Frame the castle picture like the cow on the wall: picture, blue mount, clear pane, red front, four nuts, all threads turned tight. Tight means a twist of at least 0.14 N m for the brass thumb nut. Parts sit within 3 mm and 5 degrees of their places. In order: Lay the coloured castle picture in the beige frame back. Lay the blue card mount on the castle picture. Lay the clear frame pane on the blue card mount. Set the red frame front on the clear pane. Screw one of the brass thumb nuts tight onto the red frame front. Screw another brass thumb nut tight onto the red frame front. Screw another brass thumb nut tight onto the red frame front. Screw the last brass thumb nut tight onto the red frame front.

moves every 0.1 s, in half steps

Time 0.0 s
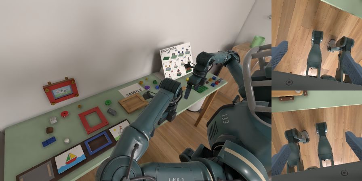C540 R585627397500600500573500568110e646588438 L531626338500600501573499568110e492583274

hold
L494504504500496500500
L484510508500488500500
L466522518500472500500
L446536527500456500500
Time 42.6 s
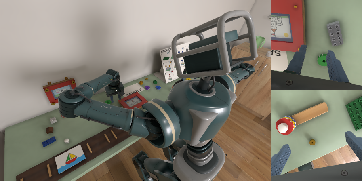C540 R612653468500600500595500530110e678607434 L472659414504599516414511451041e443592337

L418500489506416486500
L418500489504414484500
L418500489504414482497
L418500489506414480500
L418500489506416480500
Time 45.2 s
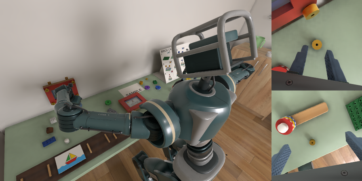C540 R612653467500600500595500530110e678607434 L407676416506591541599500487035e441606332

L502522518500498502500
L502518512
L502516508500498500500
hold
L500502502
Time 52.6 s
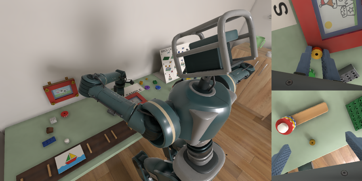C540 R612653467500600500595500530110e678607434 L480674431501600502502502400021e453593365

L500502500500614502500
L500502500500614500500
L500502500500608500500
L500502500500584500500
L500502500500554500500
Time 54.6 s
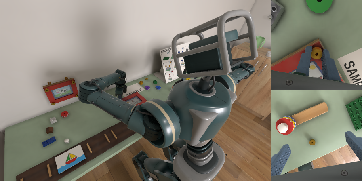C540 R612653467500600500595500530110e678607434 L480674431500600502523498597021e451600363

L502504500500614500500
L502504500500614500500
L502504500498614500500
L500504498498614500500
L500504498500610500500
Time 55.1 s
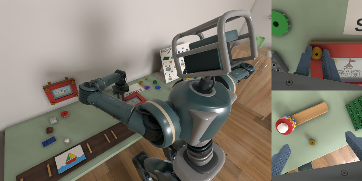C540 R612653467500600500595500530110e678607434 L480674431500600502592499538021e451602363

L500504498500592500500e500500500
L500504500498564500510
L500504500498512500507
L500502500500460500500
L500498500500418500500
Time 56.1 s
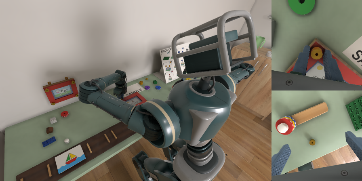C540 R612653467500600500595500530110e678607434 L480675431500600502534498594028e451601363

L500500500500378498500e502490502
L500500500500378498500
L500500500500380500500
L500500500500382500500
L500500500500380500500
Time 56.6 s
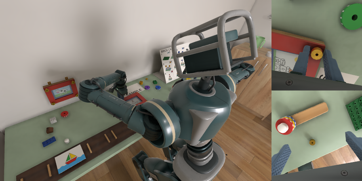C540 R612653467500600500595500530110e678607434 L480675431501600501430500571028e451599364

L500500500502380500500e502492502
L500500500502380500500
L500498500500378498500
L500500500500378498500e504488504
L500500500500380500500
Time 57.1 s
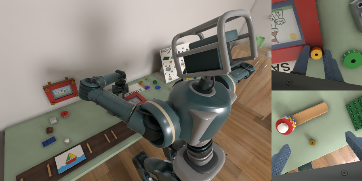C540 R612653467500600500595500530110e678607434 L480675431501600502405501468028e452597364

L502500500500380500500
L500500500500380500500
L500500500500380500500
L500500500500380498500e504486502
L500500500502380498500
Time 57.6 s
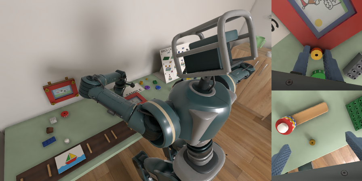C540 R612653467500600500595500530110e678607434 L480675431501600502486502401028e453594365

L498500502500384500500
L500500500500404500500
L500500500500432500500
L500500500500462500500
L500500500
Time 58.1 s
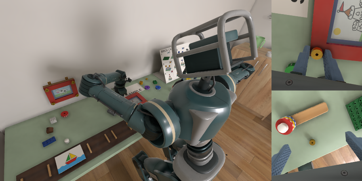C540 R612653467500600500595500530110e678607434 L480675431500600502549501413028e453593365

hold
hold
L500500500500524500490
L500500500500554500500
L500500500500584500500
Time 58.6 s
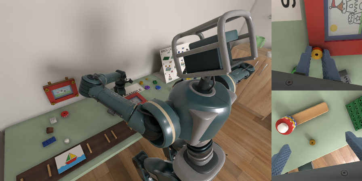C540 R612653467500600500595500530110e678607434 L480675431501600502525501403021e453593365

L500500500500606500500e498506498
L500500500500618500500
L500500500500616502500
L500500500500588502500
L500500500500558500500
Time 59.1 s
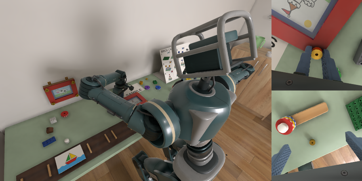C540 R612653467500600500595500530110e678607434 L480675431500600502437502422021e452595364

L500500500500542500500
L500500500500540500500
L500500500500540500500
L500500500500546500500
L500500500500572500500e500500500
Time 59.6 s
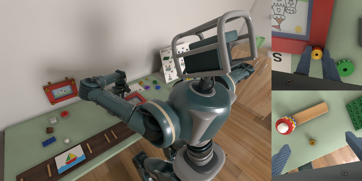C540 R612653467500600500595500530110e678607434 L480675431501600502411502455021e452597364

L500502500500602502500
L500502500500618502500
L500502500500620500500
L500502500498620500500
L500502500500620502500e500506502
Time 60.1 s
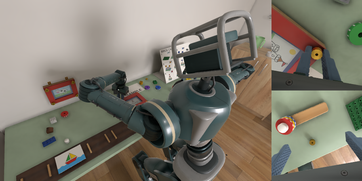C540 R612653467500600500595500530110e678607434 L480675431501600501418500557021e451599364

L500502500500622502500
L500502500500622500500
L500502500498620500500
L500502500498618500500e500502500
L500502500500620500500
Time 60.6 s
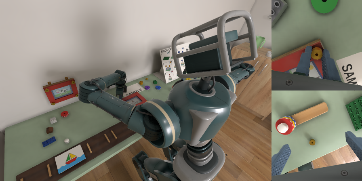C540 R612653467500600500595500530110e678607434 L480675431501600501515498599021e451600363

L500502500500622500500
L500502500500622502500
L500502500500622502500
L500502500500620500500e500500500
L500502500498614500500
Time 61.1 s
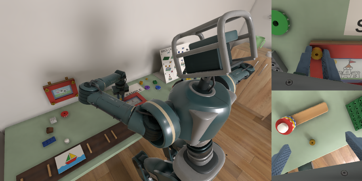C540 R612653467500600500595500530110e678607434 L480675431501600502595499530021e451601363

L500502500498596502500
L500502500500566502510
L500502500500512500506
L500500500500462498500
L500498500500418500500
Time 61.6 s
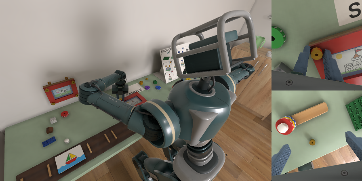C540 R612653467500600500595500530110e678607434 L480675431501600501599499514027e451602363

L500500500500392500500e502492502
L500500500500384500500
L500500500502380500500
L500500500502378500500
L500500500500378498500e502490502
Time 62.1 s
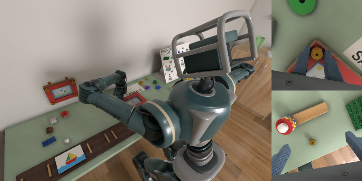C540 R612653467500600500595500530110e678607434 L480675431501600502533498594027e451601363

L500498500500380498500
L500498500500380500500
L500500500500380500500
L500500500500380500500
L500500500502380500500
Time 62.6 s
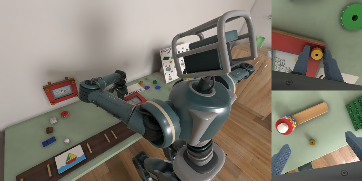C540 R612653467500600500595500530110e678607434 L480675431501600501430500571027e451599364

L500500500502380500500e502492502
L500500500500380498500
L500500500500380498500
L500500500500380500500e504488504
L500500500500378500500
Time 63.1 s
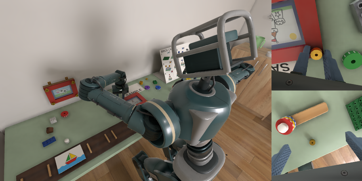C540 R612653467500600500595500530110e678607434 L480675431501600501405501468027e452597364

L502500502500380500500
L500500500500380500500
L500500500502380500500e504486502
L500500500502380498500
L500500500500380498500
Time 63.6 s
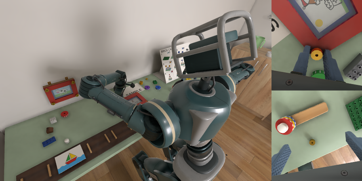C540 R612653467500600500595500530110e678607434 L480675431501600502476502403027e453595364

L498500500500384500500
L500500500500404500500
L500500500500430498500
L500500500500462498500
L500500500500488500500
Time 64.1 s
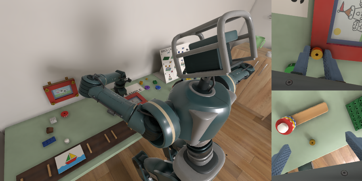C540 R612653467500600500595500530110e678607434 L480675431501600502549501413027e453593365

hold
hold
L500500500500526500490e502496502
L500500500500554500500
L500500500500584500500
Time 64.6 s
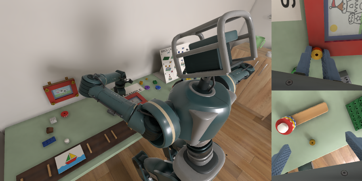C540 R612653467500600500595500530110e678607434 L480675431501600502525502403021e453593365

L500500500500606502500
L500500500500618502500
L500500500500622502500
L500500500500620500500
L500500500500622500500e500504502
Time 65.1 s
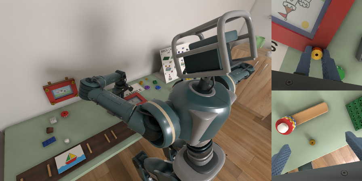C540 R612653467500600500595500530110e678607434 L480675431501600502426502433021e452597364

L500500500500620502500
L500500500500620502500
L500500500500622502500
L500500500498620500500
L500500500498622500500
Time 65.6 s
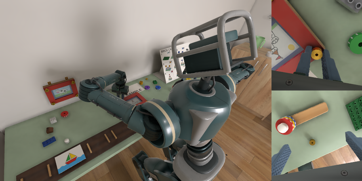C540 R612653467500600500595500530110e678607434 L480675431501600502403500526021e451598364

L500500500500618500500e500500500
L500500500500588500500
L500500500500556502500
L500500500500544500500
L500500500500540500500
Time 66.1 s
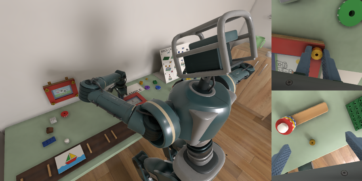C540 R612653467500600500595500530110e678607434 L480675431501600501450499586021e451599364

L500500500500540500500
L500500500500546500500
L500500500500572500500
L500500500500602500500
L500502500500618500500
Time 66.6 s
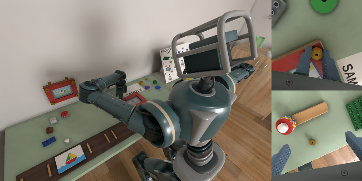C540 R612653467500600500595500530110e678607434 L480675431501600501515498599021e451600363

L500502500500620502500e500502500
L500502500500620502500
L500502500500622500500
L500502500500622500500
L500502500500616500500
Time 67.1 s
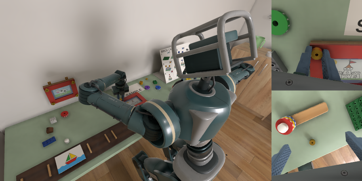C540 R612653467500600500595500530110e678607434 L480675431501600502592499540021e451602363

L500502500500596502500e500500500
L500502500500566502510
L500500500498514500506
L500500500498462500500
L500500500500418500500
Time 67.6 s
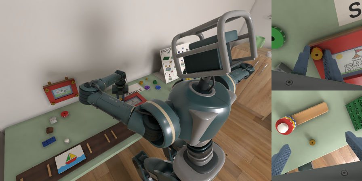C540 R612653467500600500595500530110e678607434 L480675431500600501599499514027e451602363

L500500500502392500500e500490498
L500500500502382500500
L500500500500380498500
L500500500500380498500
L500500500500380500500
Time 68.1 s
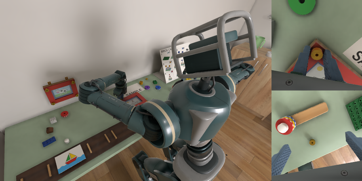C540 R612653467500600500595500530110e678607434 L480675431501600502544498590027e451601363

L500498500500380500500e502490502
L500498500500380500500
L500500500500378500500
L500502500500378498500
L500500500502380498500e502490502
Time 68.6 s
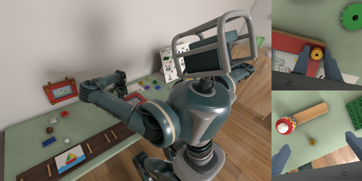C540 R612653467500600500595500530110e678607434 L480675431501600501430500571027e451600364

L500500500502382500500
L500500500500380500500
L500500500500380500500
L500500500500380500500
L502500500500378500500e504490504
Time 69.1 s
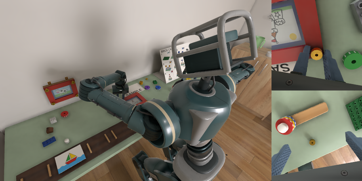C540 R612653467500600500595500530110e678607434 L480675431501600501405501468027e452598364

L500500500500380498500
L500500500502382498500
L498500500502378500500e504488504
L500498500500378500500
L500498502500380498500
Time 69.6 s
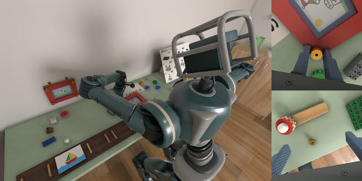C540 R612653468500600500595500530110e678607434 L480675431501600502487502401027e452595364

L500500500500384498500
L500500500500404500500
L500500500500430500500e506488506
L500500500500462500500
hold
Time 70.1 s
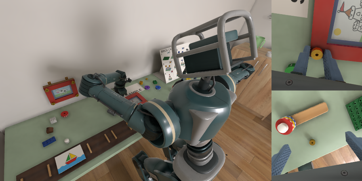C540 R612653467500600500595500530110e678607434 L480675431500600502550502413027e453593365

hold
hold
L500500500500526500490
L500500500500554500500
L500500500498584500500
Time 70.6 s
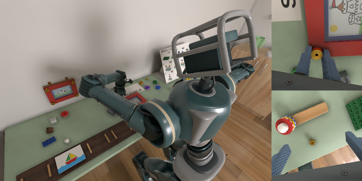C540 R612653467500600500595500530110e678607434 L480675431501600502533502405022e453593365

L500500500500608500500
L500500500500618500500
L500500500500620502500
L500500500500620502500e498504498
L500500500500622500500
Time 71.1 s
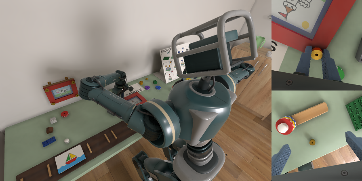C540 R612653467500600500595500530110e678607434 L480675431501600502426502433021e452596364

L500500500500622500500
L500500500500620502500
L500500500500622502500
L500500500500622500500e500502500
L500500500500620500500
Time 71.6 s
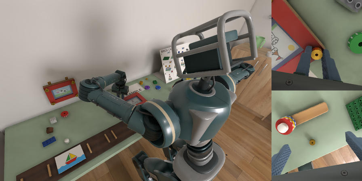C540 R612653467500600500595500530110e678607434 L480675431501600502407500537021e451598364

L500500500500620500500
L500500500500620502500
L500500500500622502500
L502502500500620500500
L502502500498620500500e500502500
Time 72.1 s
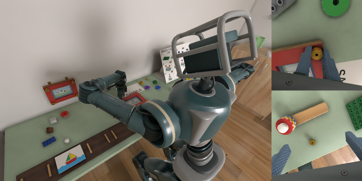C540 R612653467500600500595500530110e678607434 L480675431501600502493498600021e451601363

L502502500498620500500
L502502498500620500500
L500502498500620500500
L500502500500622502500
L500502500498620502500e500502500
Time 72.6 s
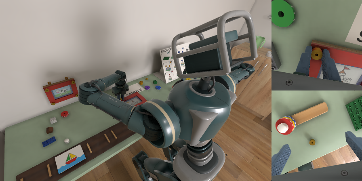C540 R612653467500600500595500530110e678607434 L480675431500600502587499550021e451602363

L500502500498618500500
L500502500498596500500
L500502500500564500510
L500500500500512500506
L500500500500462500500e500490498
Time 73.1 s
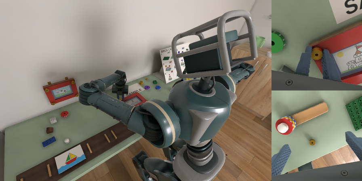C540 R612653467500600500595500530110e678607434 L480675431501600501600499500021e451603363

L500500500500418500500
L500500500500392500500
L500500500500382500500
L500500500500380500500
L500500500502380500500e500490498
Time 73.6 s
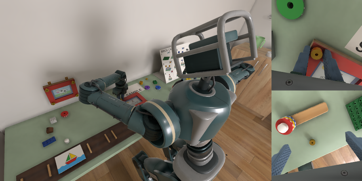C540 R612653467500600500595500530110e678607434 L480675431501600501553499585027e451602363

L500500500502378500500
L500500500500380498500
L500500500500378498500
L500500500500380500500
L500500500500378500500e502490502
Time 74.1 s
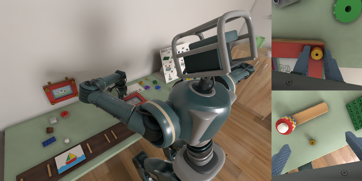C540 R612653467500600500595500530110e678607434 L480675431501600501447499585027e451600363

L500500500500380500500
L500500500502380500500
L500500500502380500500
L500500500500380498500e502488500
L500500500500380498500
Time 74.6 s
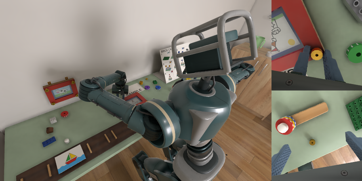C540 R612653467500600500595500530110e678607434 L480676431501600502400501502027e452598364

L500498502500378500500
L500500500500382500500
L500500500500380500500
L500500500500380500500e504490504
L500500500502378500500
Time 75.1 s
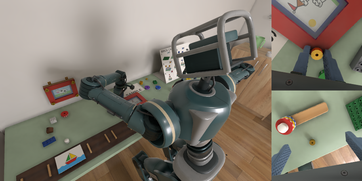C540 R612653467500600500595500530110e678607434 L480675431500600501465501406027e452596365

L500500500502378498500
L500500500500384498500e504486502
L500500500500404500500
L500500500500430500500
L500500500500464498500
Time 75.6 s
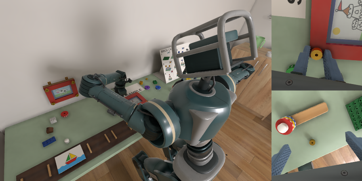C540 R612653467500600500595500530110e678607434 L480676431501600502548501412027e453593365

L498500500500488500500
L500500500
hold
L500500500500506500482
L500498500500526500500
